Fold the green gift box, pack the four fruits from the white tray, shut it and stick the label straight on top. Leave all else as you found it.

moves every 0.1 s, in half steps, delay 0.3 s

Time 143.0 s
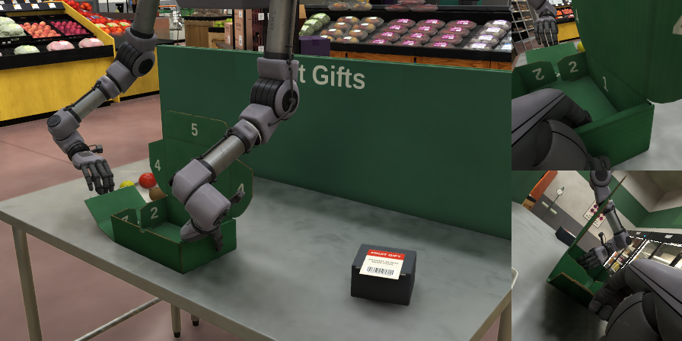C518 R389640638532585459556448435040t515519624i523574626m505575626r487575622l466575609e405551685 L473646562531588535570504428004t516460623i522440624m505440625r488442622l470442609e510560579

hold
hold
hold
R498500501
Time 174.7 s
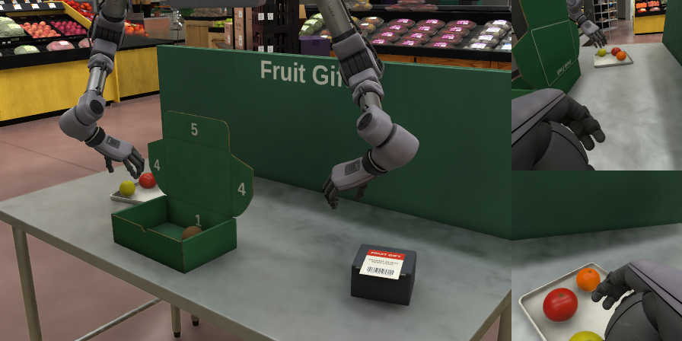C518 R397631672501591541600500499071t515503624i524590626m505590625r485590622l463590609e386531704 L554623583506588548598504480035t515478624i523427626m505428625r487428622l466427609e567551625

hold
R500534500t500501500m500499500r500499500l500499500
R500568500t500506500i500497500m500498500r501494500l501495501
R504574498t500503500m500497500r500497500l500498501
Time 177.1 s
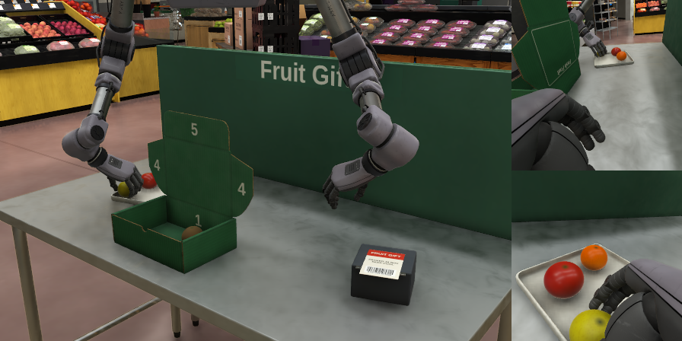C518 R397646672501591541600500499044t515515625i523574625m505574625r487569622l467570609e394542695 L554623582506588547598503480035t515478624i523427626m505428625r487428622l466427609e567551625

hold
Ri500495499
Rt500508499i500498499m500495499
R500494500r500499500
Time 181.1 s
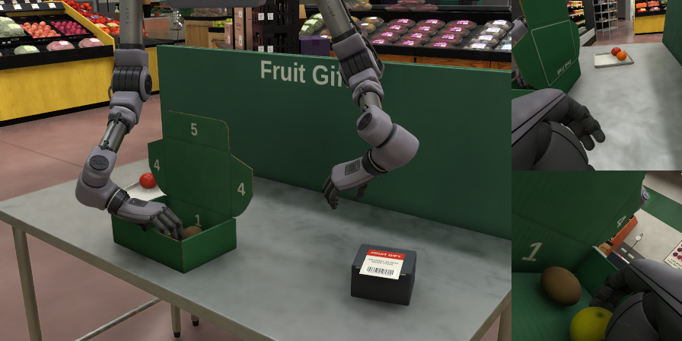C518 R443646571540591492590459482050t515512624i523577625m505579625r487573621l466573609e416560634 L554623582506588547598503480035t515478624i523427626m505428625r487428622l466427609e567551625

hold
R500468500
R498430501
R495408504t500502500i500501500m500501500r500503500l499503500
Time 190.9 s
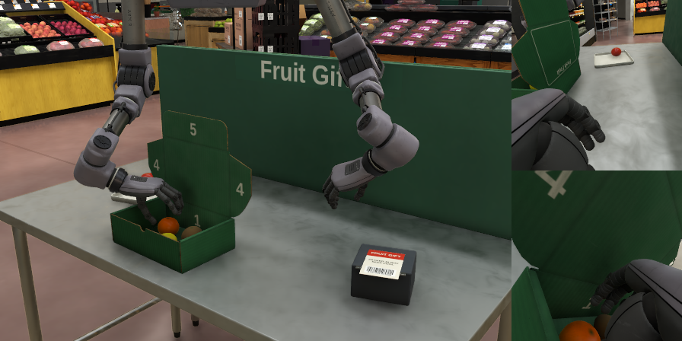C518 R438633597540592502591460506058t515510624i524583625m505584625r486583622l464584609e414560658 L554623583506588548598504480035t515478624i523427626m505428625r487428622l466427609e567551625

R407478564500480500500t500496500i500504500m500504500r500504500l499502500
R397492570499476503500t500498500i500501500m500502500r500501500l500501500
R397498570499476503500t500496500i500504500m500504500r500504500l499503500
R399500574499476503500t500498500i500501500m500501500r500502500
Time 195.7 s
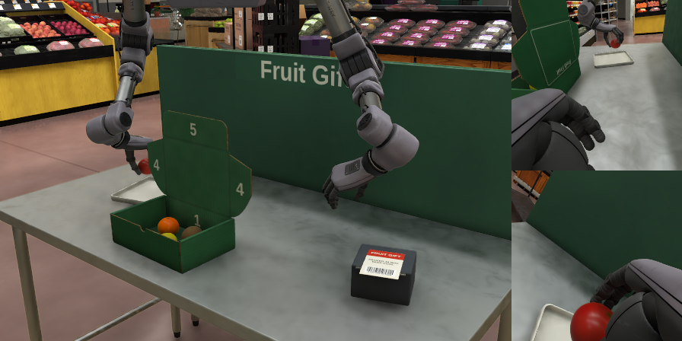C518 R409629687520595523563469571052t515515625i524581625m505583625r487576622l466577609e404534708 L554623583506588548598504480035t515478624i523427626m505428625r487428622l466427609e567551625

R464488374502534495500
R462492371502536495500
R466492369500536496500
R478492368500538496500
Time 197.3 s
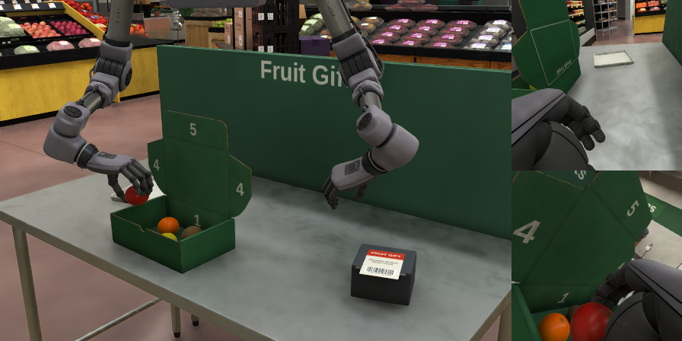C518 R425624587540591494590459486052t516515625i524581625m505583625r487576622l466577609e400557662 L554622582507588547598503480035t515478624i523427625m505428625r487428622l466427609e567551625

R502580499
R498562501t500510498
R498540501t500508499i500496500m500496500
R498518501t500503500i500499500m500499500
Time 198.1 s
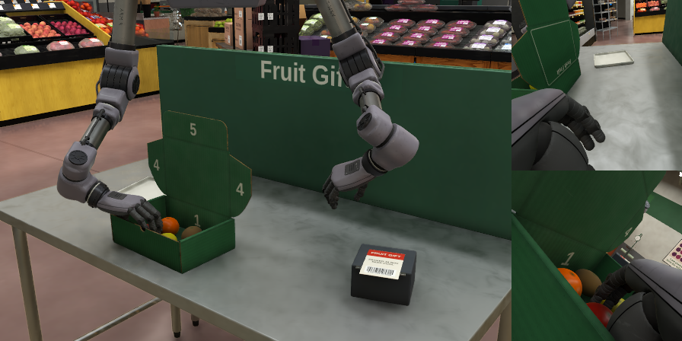C518 R428646584540591492589459482054t515514625i524582625m505584626r487576622l466577609e405560646 L554623583506588547598503480035t515478624i523427625m505428625r487428622l466427609e567551625

Rt500497500i500503500m500503500r500504500l499503500
Rt500492500i500505500m500505500r499507500l499505500
Rt500492500m500504500r499509500l498508500
Rt499492500i500501500m500501500l499505501
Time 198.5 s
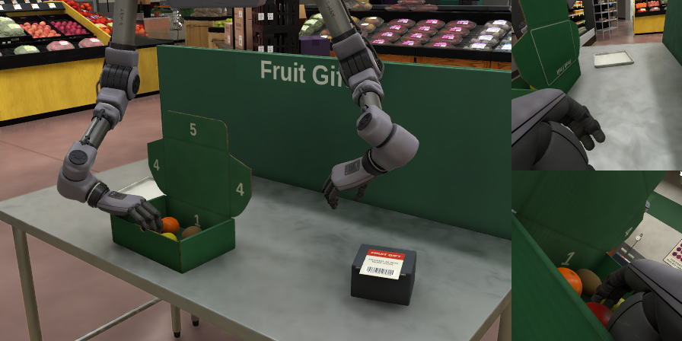C518 R428646584540591492590459482057t515513625i524584625m505586626r486578622l465579609e405560646 L554623582506588547598503480035t515478624i523427625m505428625r487428622l466427609e567551625

Rt499492500m500499500l500501501
Rt499492499m500498499l500501500
Rt499492499m500498500
Rt499492499m500499500
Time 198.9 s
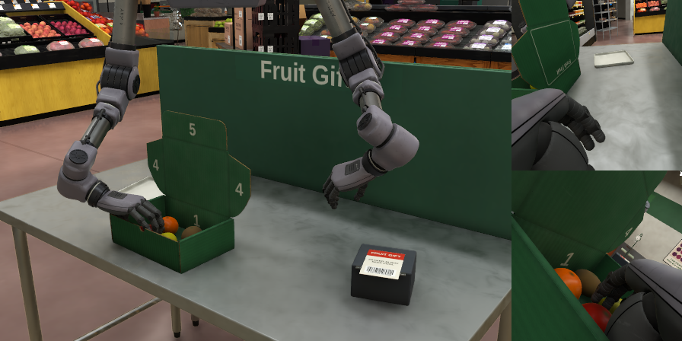C518 R428646584540591492590459482064t516509625i524587625m505589626r486587622l464586610e405560646 L554623582506588547598503480035t515478624i523427625m505428625r487428622l466427609e567551625

hold
Rt499493500
Rt499493500
R499488503
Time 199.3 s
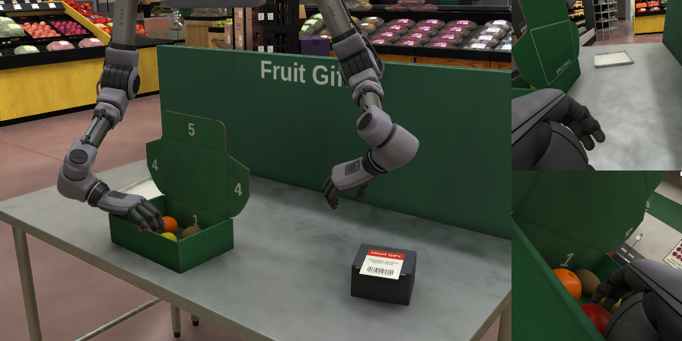C518 R428646584540591492590460482065t515507624i524587625m505587625r486587622l463587609e405560646 L554623582506588547598503480035t515478624i523427625m505428625r487428622l466427609e567551625

R499460503
R498434501t500501500
R500418500t500505500
R500416500
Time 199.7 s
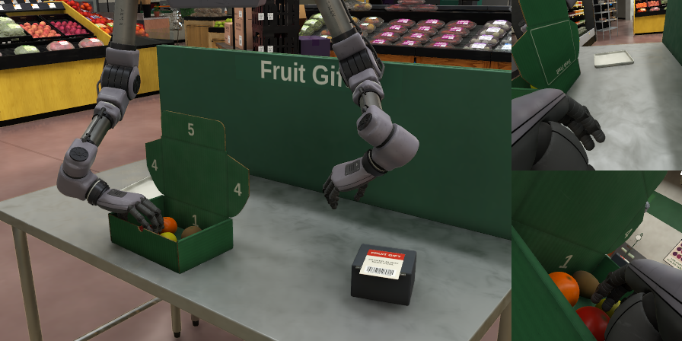C518 R427642584539592493590460482071t515501624i524587625m505587625r486587622l463587609e405560650 L554623582506588547598504480035t515478624i523427625m505428625r487428622l466427609e567551625

R500424500t500503500
R502444499
R500474500
hold
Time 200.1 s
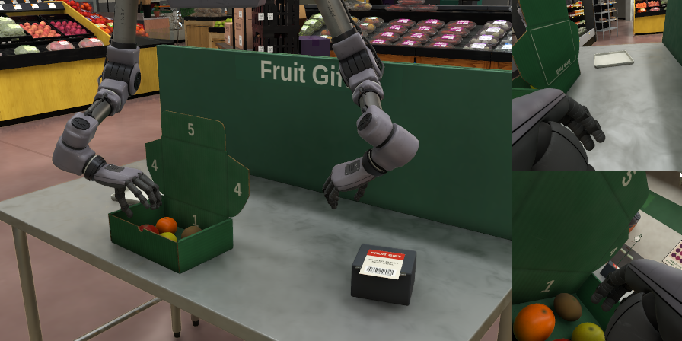C518 R427624584539592492590460482066t515505624i524587625m505587625r486587622l463587609e403558660 L554623583506588548598504480035t515478624i523427625m505428625r487428622l466427609e567551625

R500500500
hold
R502488499t500504500i500496500m500496500r500497500l501496500 Lt500497500i500504500m500503500r500504500l501503500
R500464500t500508500i499493500m500493500r501493500l502493500 Lt500495500i499505500m500504500r501506500l501505500
R498446501t500511500i499490500m500490500r501490500l502491500 Li499506500m500504500r501506500l501505500
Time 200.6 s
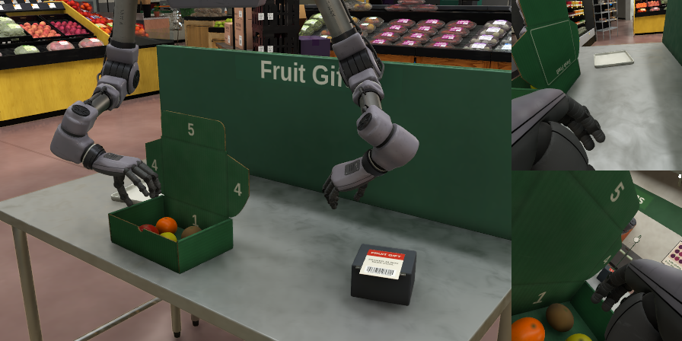C518 R427621584540591492590460482066t515506624i524587625m505587625r486587622l463587609e402558661 L554623582506588547598503480035t515478624i523427625m505428625r487428622l466427609e567551625

R500442500t500511500i499490500m500490500r501489500l502491500 Lt500496500i499506500m500504500r501506500l501505500
R500456500t500511500i499490500m500490500r501490500l501495500 Lt500496500i499506500m500504500r501506500l501505500
R500480500t500502500i500498500m500499500r500495500l501495500 Li499506499m500504500r501506500l501505500
Rt500498500i500499500m500499500r500499500l500499500 Lt500496500i499506499m500504500r501506499l501505500
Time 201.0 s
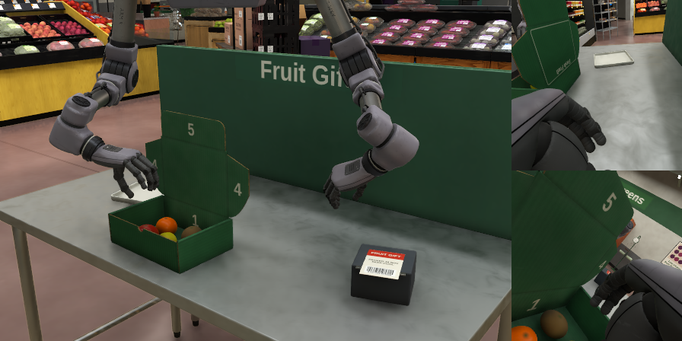C518 R427613584540592492590460482048t515515624i523578625m505578625r486579622l465578609e400557665 L554623583506588548598504480026t515474624i522433626m505432625r488434622l468432609e567551625

Rt500499500i500498500m500497500r500498500l501497500 Lt500496500i500505500m500504500r501506499l501505500
Rt501500500i500499500m500499500 Lt500496500m500504500r501506500l501505500
Rt501506499i500497499m500499499 Lt500496500i500504500m500504500l501505500
Rt500502500i500499500m500499500 Lt500496500i500505500m500504500r500505500l501505500 B501501494
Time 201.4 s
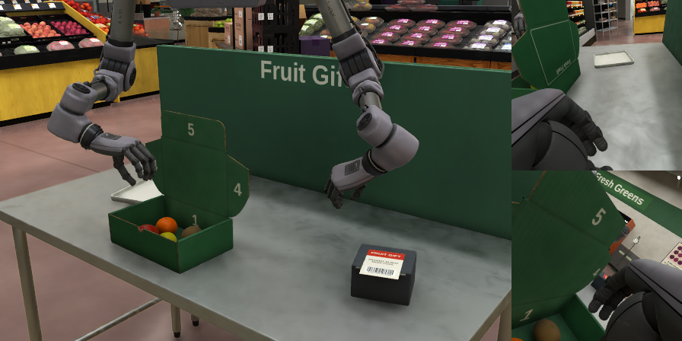C518 R427609584540591492590459482039t515519624i523573625m505573625r487572622l466573609e399556666 L554623582506588547598503480015t515469624i522441625m505437625r488442622l469438609e567551625

Rm500499500 Lt500496500i500505500m500504500l501505500 B503504483
Rt500503500i500498500m500498500 Lt500496500i500504500m500504500l501504500 B505507469
Rt500501500i500499500m500499500 Lt500495500m500504500 B507510455
Rt500503500i500499500 Lt500495500m500504500 B509513444
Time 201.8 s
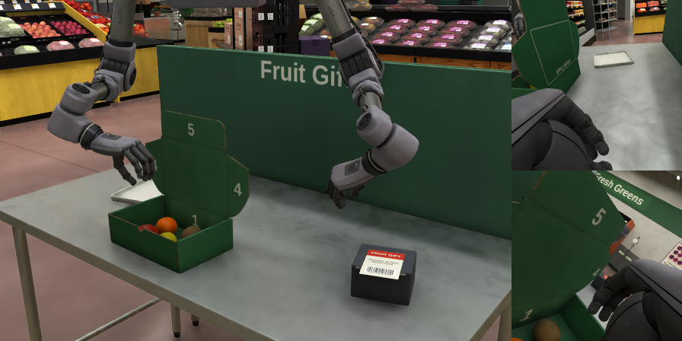C518 R427609584540591492589459481033t515522624i523570625m505571625r487570622l467571609e400556667 L554623581507588547598504479005t515464624i521446625m505442625r489448622l470445609e567551622

Rt500500501i500501500 Lt500495500m500504500 B511515436
Lt500495499i500504499m500501500 B512516430
Rt500499500 Lt501490496i499507498m500502499 B512516426
Lt500494497i500505498m500501499 B512517425
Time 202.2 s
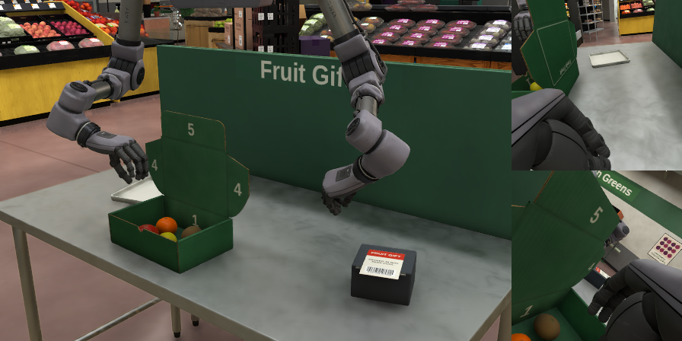C518 R422609588538591486586459468030t515524624i522569625m505570625r487570622l467571609e408556674 L547623567514588546594503465000t515460625i521448626m505447625r489449622l471448609e566551603

Lt500496499i500504499 B512516429
B511515433
Lt501496499 B509513442
B508510453
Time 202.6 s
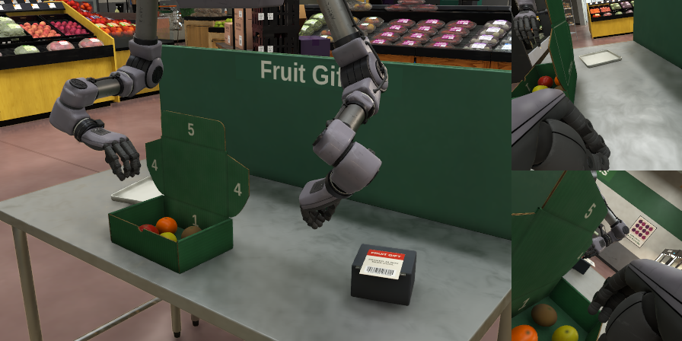C518 R416609594534591478577459450031t515524624i523570625m505570625r487570622l467571609e421556681 L533623546524588542584504446000t515458624i521449626m505449625r489449622l471448609e560551578

B506508465
B503505479
hold
hold
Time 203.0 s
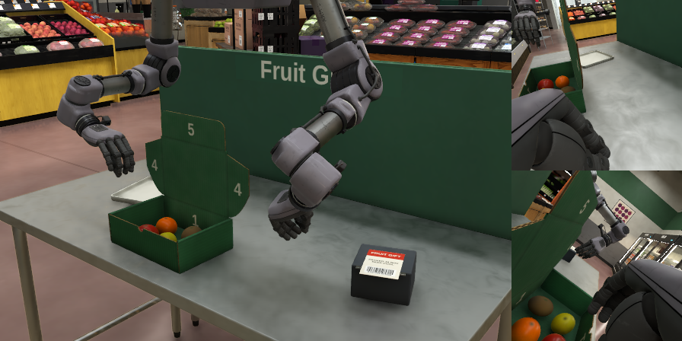C518 R412609600530591473567459438031t515523624i523570625m505570625r487570622l467571609e431556685 L520622533530588537574503432000t515459624i521449626m505449624r489449622l471448609e553551561

Li500503498
hold
Li500502499
Lt501496498i500500499
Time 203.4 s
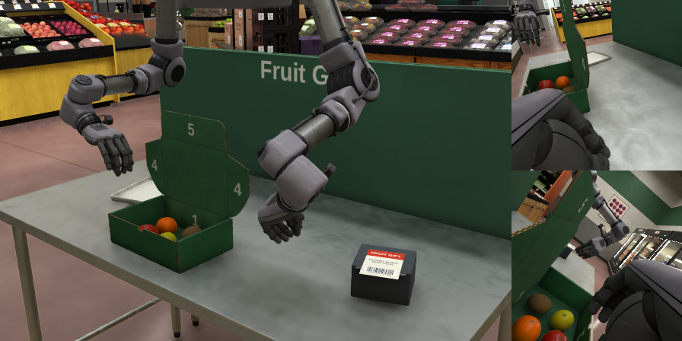C518 R412609601530591472566459437031t515523624i523570625m505570625r487570622l467571609e432556685 L518623532531588537572504431000t515459624i521449626m505449624r489449622l471448609e552551560

Lm500500501
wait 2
R489498522497506497500 L470480501499492509500
R481494543492510497500 L438460502499482520500
R474492558491512495500 L415446503499476529500
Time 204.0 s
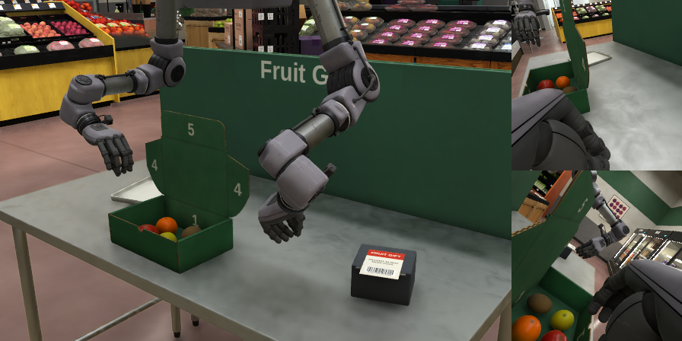C518 R412609601530591472566459437031t515523624i523570625m505570625r487570622l467571609e432556685 L518623532531588537572503431000t514460624i521451625m505449625r489449622l471448609e552551560

R472490559489514494500 L406438502498472533500t501495499i500499500
R470490564488516492500 L401434502498470533500
R467490572488518492500 L398432503499470535500
R468492574486520493500 L396434504499470535500t501496498m500500499
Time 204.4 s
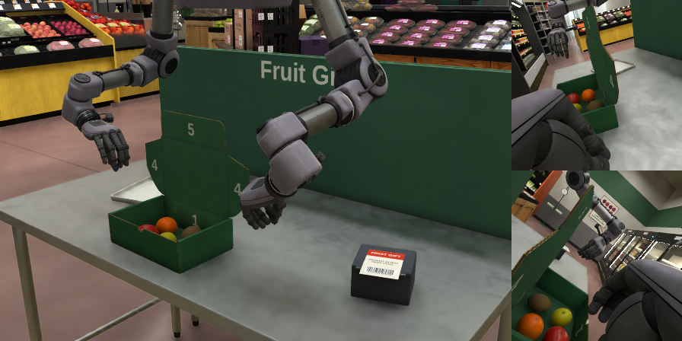C518 R407607611530588464559453434031t515523624i523570625m505570625r487570622l467571609e423548701 L501612532508592538580517443000t514460624i521451625m505449625r489450622l471448609e558549560

R470492573486520493500 L398434503499470535500
R476490568486518493500 L398436505499470535500
R481490564488518492500 L398436505497470536500t500496499
R493494557488516492500 L400436509498470538500i500498500
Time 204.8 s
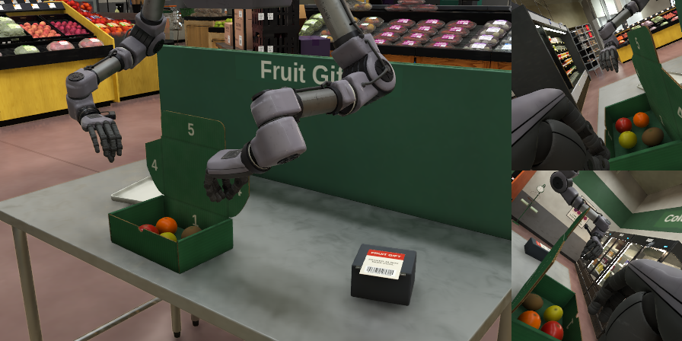C518 R400605626529583451546444431031t515523624i523570625m505570625r487570622l467571609e411532717 L477597532477591536584537460000t514460624i521451625m505449625r489450622l471448609e560548561

R507496549488516492500 L408440518499470535500i500498500
R524500538489516494500 L428444536499470535500i500498500
R536502530489514494500 L453450560498470533500i500498500
R551502520489514494500 L489462584498472531500i500498500
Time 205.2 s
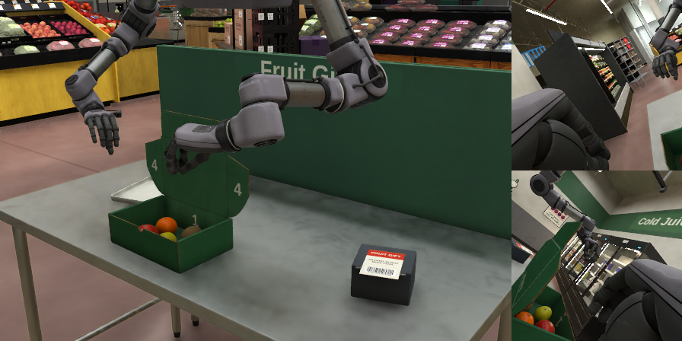C518 R398603638526576441534435432031t515523624i523570625m505570625r487570622l467571609e407522724 L455583534448581527579558478000t513461624i521451625m505449624r489450622l471448609e556552569

R561504516491512495500 L515470604497476529500i500498500
R568506507491510495500 L533478612499480524500i500498500
R575508497491510495500 L542482617499480524500i500498500
R574508496494510496500 L548484621499480524500i500498500
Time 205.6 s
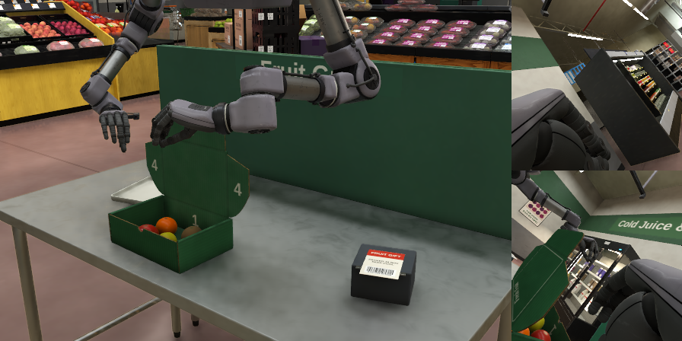C518 R408603643522571433524429434031t515523624i523570625m505570625r487570622l467571609e414521728 L450574551427567513566574491000t513460624i521451625m505449624r489450622l471448609e561551593

R568508496495508498500 L547484619500482522500i500498500
R559506497495506498500 L538486603499486520500i500498500
R552504496496504495500 L532488584499488518500i500498500
R529502497498502496500 L517494547500494511500i500498500
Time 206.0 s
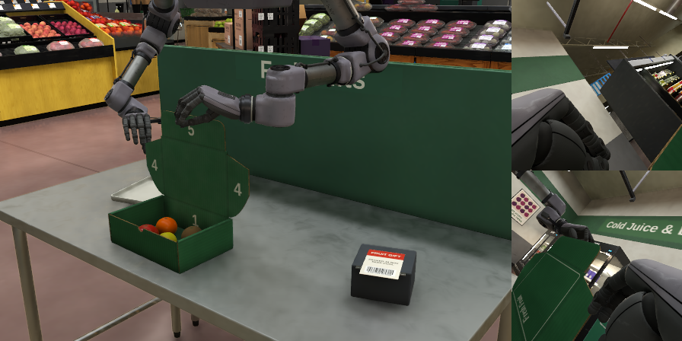C518 R424605643518566428517425436031t515523624i523570625m505570625r487570622l467571609e428524729 L459569576416554500554584500000t513460624i521451625m505449624r489450622l471448609e571536622

R508502499 L504498516i500498500
R497500499 Li500498500
Li500498500
Li500498500
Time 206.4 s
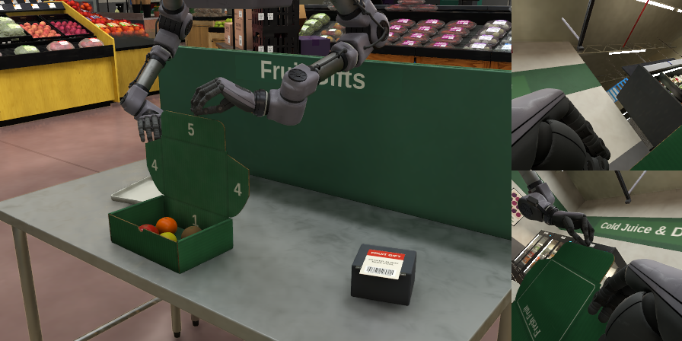C518 R431605642518565426515424437031t515523624i523570625m505570625r487570622l467571609e435525729 L463567587412547494547588503000t513460624i521451625m505449624r489450622l471448609e572527632

Li500498500
L497508497i500498500
L492520492i500498500
L488524486500502500500i500498500
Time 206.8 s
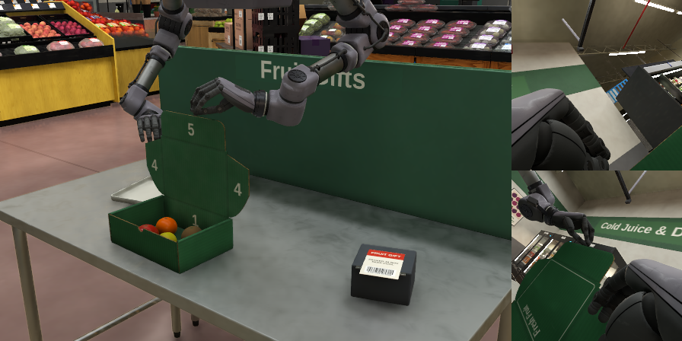C518 R431605642518565426515424437031t515523624i523570625m505570625r487570622l467571609e435525729 L463567587412547495547588503000t513460624i521451625m505449624r489450622l471448609e572528631

L484520483i500498500
L481516480499500498500i500498500
L480516478500498496500t501499499m500501500
L477516477500500496500
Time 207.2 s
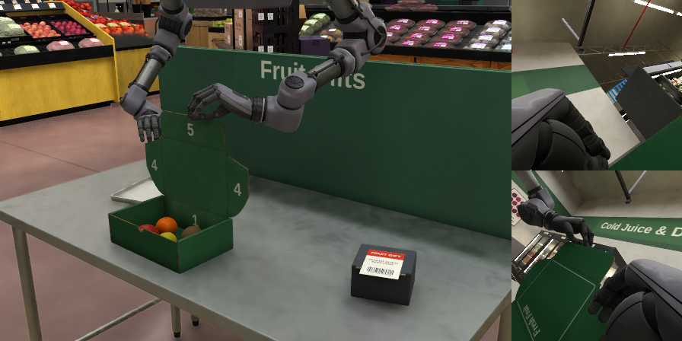C518 R431605642518565426515424437031t515523624i523570625m505570625r487570622l467571609e435525729 L461571584412547496547588502000t513458623i521450626m505448625r489450622l471448609e570532629

L474520474500500496500t501502499
L473524472501500493500i500500499
L474528474501500491500i500500499
L474536474500498489500i500500499
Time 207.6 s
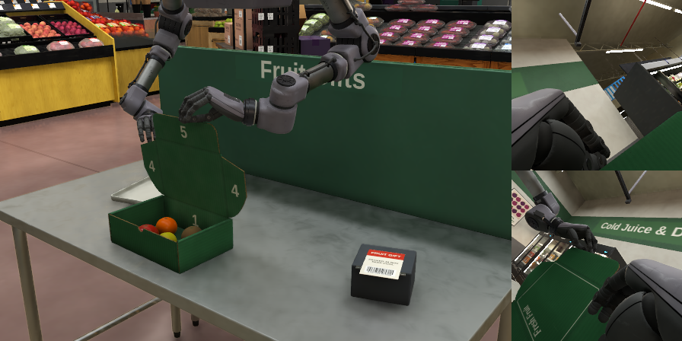C518 R430605642518565426515424437031t515523624i523570625m505570625r487570622l467571609e435525729 L456572579413550496550587502000t513455622i521448626m505447626r489450622l471448609e564537628

L475542476500498489500t500504500i500500499
L476548478500500489500
L477542475501500491500i500499500
L477542477500500489500
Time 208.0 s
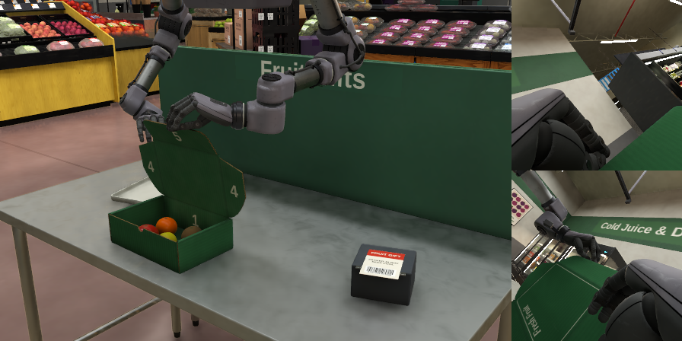C518 R430605642518565426515424437031t515523624i523570625m505570625r487570622l467571609e435525729 L450578573418558495557582503000t513456622i521448626m505447625r489450622l471448609e554542629

L482546482502500488500
L488550486502500488500
L492552490500500489500
L501532497
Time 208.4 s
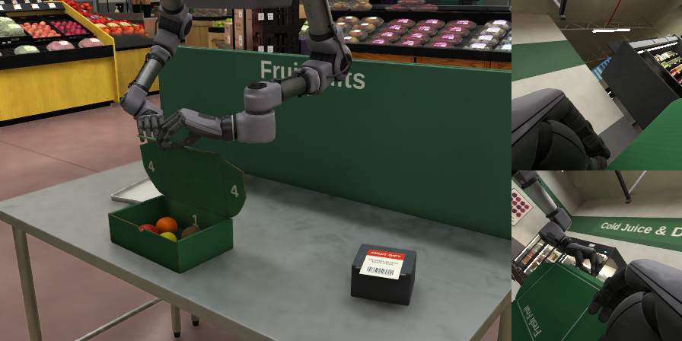C518 R430605642518565426515424437031t515523624i523570625m505570625r487570622l467571609e435525729 L445587568423564496564577503000t513459622i521450625m505448625r489450622l471448609e546547626

L512496504499498503500
L522460506500500511500
L527436508498500516500
L538428504498502516500t501500500i500496501r500499500l500499500
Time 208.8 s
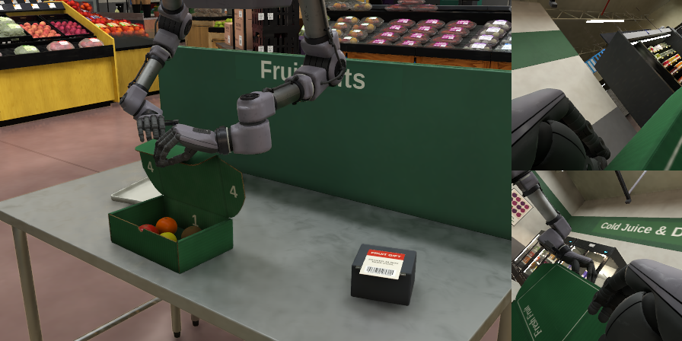C518 R430605642518565426515424437031t515523624i523570625m505570625r487570622l467571609e435525729 L445592567426567496567574504000t513459622i521450625m505448625r489450622l471448609e546548624

L552438500500506511500t500503500i501494501m500498500r500497500l499497500
L570456493499512503500t500507501i501489501m500495500r499494500l499495500
L587478486499518492500t500510501i501488501m500492501r499491500l498493500
L598494481500520485500t501506501i501492500m500495501r500495500l499495500
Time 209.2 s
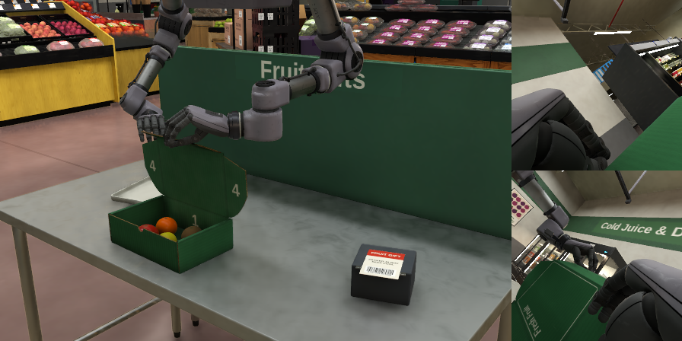C518 R430605642518565426515424437031t515523624i523570625m505570625r487570622l467571609e435525729 L453579568420560497560580502000t513460622i521449626m505448625r489448621l471447609e561543620

L596502482499520483500t501505500i501494499m500495500r499494500l499494500
L595510489498520484500t501502501m500496500
L595524500499520487500t501505501i501495500m500494500r499494500l499494500
L597536510501518491500t500502501i500497500m500496500l499496500
